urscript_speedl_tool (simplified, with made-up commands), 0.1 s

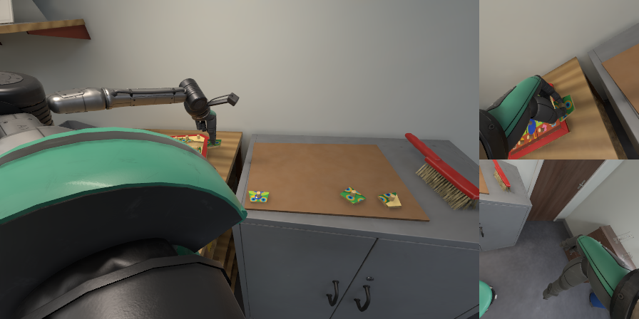R 397 154 -206, 0 100 -1, 87 0 50, 96, tips 15 -12 123, 21 106 124, 4 106 125, -13 107 122, -28 104 102. L -118 369 621, 0 100 -1, 2 -1 -100, 1, tips 15 -35 125, 16 -57 126, 7 -44 67, -10 -41 60, -21 -40 54. Base. Head 60 35. Camera 1359, -4 60 80, 100 7 0

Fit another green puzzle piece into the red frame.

right: speedl(in_tool([0.000, 0.000, 0.000, 0.00, 0.00, 0.00]), a=5)
right: rq_move(0)
right: set_thumb([0.000, 0.000, 0.000])
right: set_index([0.000, 0.000, 0.000])
right: set_middle([0.000, 0.000, 0.000])
right: set_ring([0.000, 0.000, 0.000])
right: set_little([0.000, 0.000, 0.000])
left: speedl(in_tool([-0.228, -0.076, -0.003, -0.01, 0.00, 0.04]), a=5)
left: rq_move(255)
left: set_thumb([0.000, 0.000, 0.000])
left: set_index([0.000, 0.000, 0.000])
left: set_middle([0.000, 0.000, 0.000])
left: set_ring([0.000, 0.000, 0.000])
left: set_little([0.000, 0.000, 0.000])
set_base([0.000, 0.000, 0.00])
set_head([0.00, 0.00])
